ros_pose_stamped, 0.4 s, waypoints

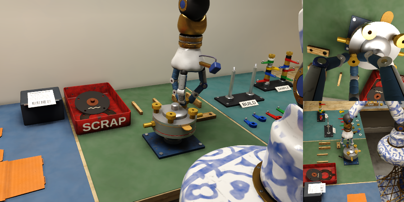R 452 -92 119, 0 0 -100, 44 90 1, 18, tips 0 -17 146, 15 8 145, -14 10 146. Base. Camera -65 379 429, 75 -52 -42, -56 -83 3
pose: {position: {x: 0.4519, y: -0.0922, z: 0.1191}, orientation: {x: 0.225, y: 0.974, z: 0.002, w: 0.002}}
gripper: {position: 0.0184}
thumb: {thumb_x: 0.0000, thumb_y: -0.0169, thumb_z: 0.1460}
index: {index_x: 0.0153, index_y: 0.0081, index_z: 0.1454}
middle: {middle_x: -0.0142, middle_y: 0.0100, middle_z: 0.1458}
base: {forward: 0.0000, left: 0.0000, turn_left: 0.000}

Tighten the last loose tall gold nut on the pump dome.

pose: {position: {x: 0.4516, y: -0.0919, z: 0.1204}, orientation: {x: 0.650, y: 0.760, z: 0.000, w: -0.001}}
gripper: {position: 0.0034}
thumb: {thumb_x: 0.0000, thumb_y: -0.0026, thumb_z: 0.1392}
index: {index_x: -0.0011, index_y: -0.0005, index_z: 0.1351}
middle: {middle_x: 0.0024, middle_y: -0.0021, middle_z: 0.1352}
base: {forward: -0.0001, left: -0.0001, turn_left: 0.000}
